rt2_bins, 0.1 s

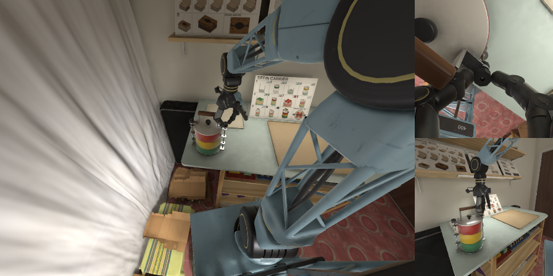R 529 -1 224, 0 -1 -100, 35 -94 1, 22, tips 0 -26 176, 30 101 174, 0 20 177, -30 107 171. Base. Camera 17 190 697, 66 -12 -74, -18 -98 0

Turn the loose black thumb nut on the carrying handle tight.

0 128 128 128 128 128 158 216 128 127 128 128 128 128 128 128 128 128 128 128 128 128 128
